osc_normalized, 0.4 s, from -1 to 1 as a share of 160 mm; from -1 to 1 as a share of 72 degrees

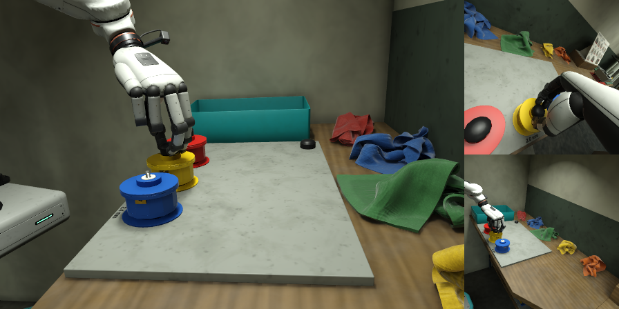R 490 193 903, 1 1 -100, 91 -42 0, 31, tips 21 39 177, 34 91 178, 9 92 178, -14 57 90, -30 57 80. Base. Camera 898 -397 1095, -40 87 -30, 92 40 -5

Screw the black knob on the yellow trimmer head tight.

[-0.001, -0.005, -0.001, 0.001, 0.002, -0.630, 0.76, 0.006, 0.009, 0.000, 0.000, 0.000, 0.000, 0.000, -0.006, 0.000, -0.003, 0.003, -0.024, 0.000, 0.006, -0.018, 0.000, 0.000, 0.000]
